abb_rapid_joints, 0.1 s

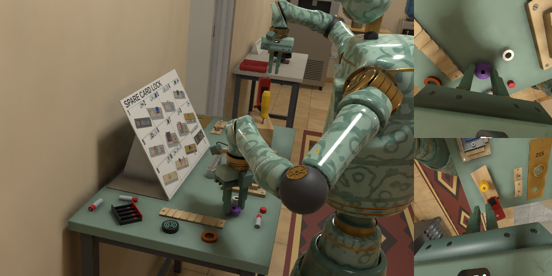R joints 136 75 -107 129 153 -123 7, 345 -323 270, 0 0 -100, 100 0 0, 13. L joints 45 60 -58 129 100 -114 54, 349 261 24, 0 0 -100, -70 -71 0, 36. Torso joints 321. Base. Camera 208 1251 613, 21 -90 -37, -96 -26 8
T_ROB_R: MoveAbsJ [136.1,75.1,-107.1,128.9,153.2,-123.4,7.0], vmax, fine, tool0;
T_ROB_R: g_MoveTo 12.7;
T_ROB_L: MoveAbsJ [45.3,60.5,-57.7,129.5,99.8,-113.6,54.1], vmax, fine, tool0;
T_ROB_L: g_MoveTo 36.2;
Set_torso [321.5];
Set_base [0.0,0.0,0.0];

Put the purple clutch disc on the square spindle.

T_ROB_R: MoveAbsJ [136.1,75.1,-107.1,128.9,153.1,-123.4,7.0], vmax, fine, tool0;
T_ROB_L: MoveAbsJ [50.5,58.6,-59.6,131.3,105.2,-118.2,61.9], vmax, fine, tool0;
T_ROB_L: g_MoveTo 30.3;
Set_base [0.0,0.2,0.0];
